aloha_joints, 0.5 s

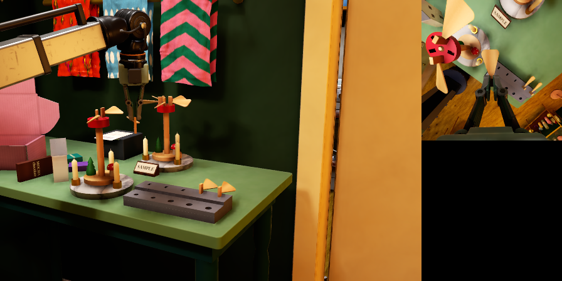R joints 16 105 130 130 6 -101 -57, 740 -176 223, 9 8 -99, 67 -74 0, 5. Torso joints 623. Base. Camera -168 -880 426, 86 45 -24, 47 -88 0
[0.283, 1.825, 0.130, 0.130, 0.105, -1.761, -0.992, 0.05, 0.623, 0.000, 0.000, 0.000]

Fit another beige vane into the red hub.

[0.138, 1.924, 0.132, 0.132, 0.171, -1.898, -1.392, 0.00, 0.623, 0.000, 0.000, 0.000]
